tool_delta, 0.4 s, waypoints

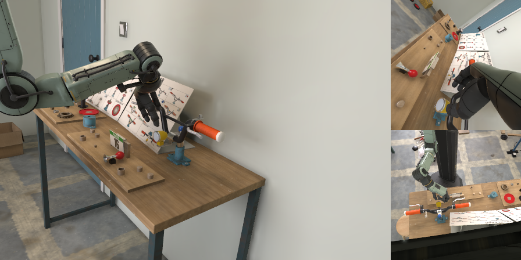R -117 318 979, 35 93 14, -44 3 90, 48, tips 19 23 149, 31 90 150, 8 89 150, -13 48 80. Base. Camera 498, 4 33 94, 99 -11 0

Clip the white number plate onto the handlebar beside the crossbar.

R541535479515494555499t500500500i500500499m500500500r500500500 B500500500
